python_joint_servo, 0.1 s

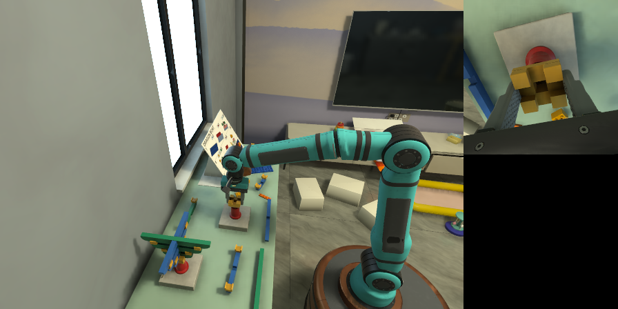R joints 0 6 104 0 70 83, 700 0 859, 0 0 -100, 99 12 0, 51. Camera 467 758 1639, 25 -79 -56, -95 -30 -2
arm.servo_j([0.000, 0.102, 1.812, 0.000, 1.227, 1.454])
arm.gripper.move(0.051)

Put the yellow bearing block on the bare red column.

arm.servo_j([0.000, 0.104, 1.819, 0.000, 1.218, 1.453])
arm.gripper.move(0.042)
